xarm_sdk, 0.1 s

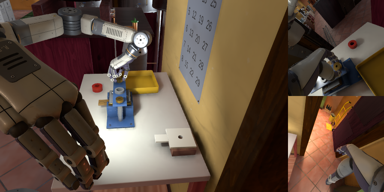R 624 -35 399, 0 0 -100, 100 0 0, 96, tips 15 -12 123, 21 106 124, 4 106 125, -13 107 122, -28 104 102. L 370 577 127, 0 0 -100, 89 46 0, 23, tips 15 -28 124, 23 -65 125, 6 -66 125, -10 -40 64, -21 -39 58. Base. Camera 785 -161 598, -30 77 -56, 92 38 3
right.set_servo_cartesian([623.9, -35.1, 398.5, -180.0, 0.0, 90.0])
right.set_gripper_position(850)
right.move_thumb(15.0, -12.0, 123.1)
right.move_index(21.1, 105.6, 124.2)
right.move_middle(4.0, 106.3, 125.3)
right.move_ring(-12.5, 106.7, 121.6)
right.move_little(-28.1, 104.4, 102.2)
left.set_servo_cartesian([370.3, 577.3, 126.7, 180.0, -0.1, 117.2])
left.set_gripper_position(201)
left.move_thumb(15.3, -27.7, 124.0)
left.move_index(23.5, -65.4, 124.9)
left.move_middle(5.7, -65.6, 125.0)
left.move_ring(-9.9, -40.2, 63.7)
left.move_little(-21.1, -38.9, 57.5)
base.move(0.0, 0.0, 0.0)

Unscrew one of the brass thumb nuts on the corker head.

right.set_servo_cartesian([623.8, -35.2, 398.6, -180.0, 0.0, 90.0])
left.set_servo_cartesian([369.4, 576.9, 126.7, 180.0, -0.1, 133.2])
left.set_gripper_position(62)
left.move_thumb(19.2, -64.7, 108.0)
left.move_index(21.5, -46.4, 117.9)
left.move_middle(5.7, -45.6, 116.0)
left.move_ring(-9.9, -40.2, 60.7)
left.move_little(-20.1, -39.9, 54.5)
base.move(0.1, 0.0, 0.0)
